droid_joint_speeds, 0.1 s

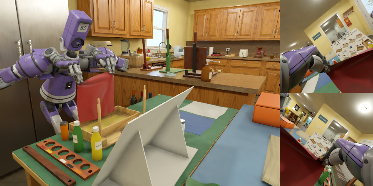R joints 98 68 -44 123 42 -67 51, 590 -266 248, 53 1 -85, 85 1 53, 0, tips 14 40 126, 25 49 125, 6 49 127, -10 43 56. L joints 120 11 -68 108 21 -104 72, 587 -55 269, 53 1 -85, -85 -1 -53, 0, tips 15 -40 126, 25 -48 125, 8 -49 127, -10 -43 56. Torso joints 319. Base. Camera 1352 -762 424, -60 76 -26, 78 62 1

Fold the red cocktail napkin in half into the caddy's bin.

[-0.09, 0.02, -0.01, 0.03, -0.08, 0.06, 0.06, 1.00, 0.000, 0.000, 0.000, 0.000, 0.000, 0.000, 0.000, 0.000, 0.000, 0.000, 0.000, 0.000, -0.05, 0.01, -0.04, -0.01, -0.05, 0.04, 0.02, 1.00, 0.000, 0.000, 0.000, 0.000, 0.000, 0.000, 0.000, 0.000, 0.000, 0.000, 0.000, 0.000, 0.000, 0.000, 0.000, 0.00]
